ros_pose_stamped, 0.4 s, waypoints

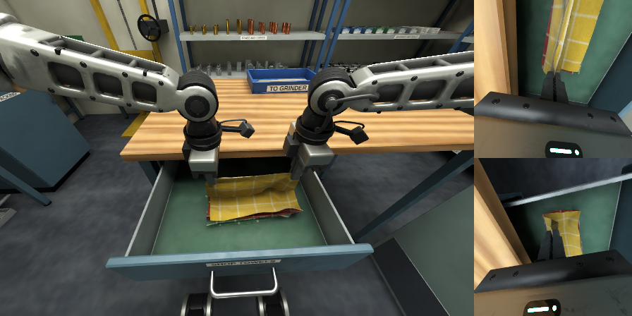R 383 -165 810, 4 0 -100, -100 -2 -4, 3. L 379 46 808, 4 0 -100, -100 2 -4, 3. Base. Head -3 43. Camera 123 -4 1115, 73 -4 -68, -5 -100 0
right_pose: {position: {x: 0.3828, y: -0.1650, z: 0.8104}, orientation: {x: -0.714, y: 0.700, z: -0.015, w: 0.015}}
right_gripper: {position: 0.0025}
left_pose: {position: {x: 0.3793, y: 0.0460, z: 0.8084}, orientation: {x: -0.698, y: 0.716, z: -0.014, w: 0.016}}
left_gripper: {position: 0.0025}
base: {forward: 0.0000, left: 0.0000, turn_left: 0.000}
head: {pan: -0.050, tilt: 0.751}

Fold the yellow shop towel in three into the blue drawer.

right_pose: {position: {x: 0.3637, y: -0.1648, z: 0.7923}, orientation: {x: -0.713, y: 0.698, z: -0.046, w: 0.042}}
left_pose: {position: {x: 0.3606, y: 0.0464, z: 0.7906}, orientation: {x: -0.695, y: 0.717, z: -0.042, w: 0.045}}
left_gripper: {position: 0.0007}
base: {forward: 0.0001, left: 0.0000, turn_left: 0.000}
head: {pan: -0.047, tilt: 0.751}
